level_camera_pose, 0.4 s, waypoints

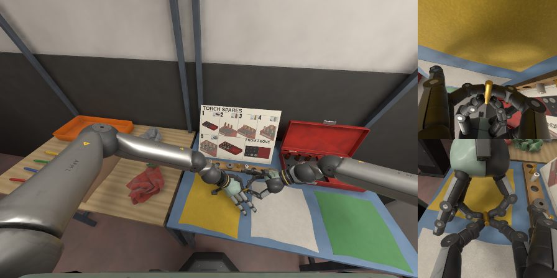R 182 603 284, -75 66 4, -2 -8 100, 5, tips 0 -13 144, 23 78 145, 0 10 146, -23 85 142. L 161 628 280, 66 75 3, -8 3 100, 8, tips 0 15 129, 23 -86 142, 0 -10 130, -23 -86 142. Base. Head 0 45. Camera 671, 0 71 70, 100 0 0
R546651321425566504498492600005t500500500i500500500m500500500r500500500 L540657320566575503492503600008t500500500i500500500m500500500r500500500 B500500500 E500500

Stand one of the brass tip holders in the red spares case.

R546651321425566504498492600000t500507497m500488495r500495502 Lt500501500i500499500m500499500r500499499
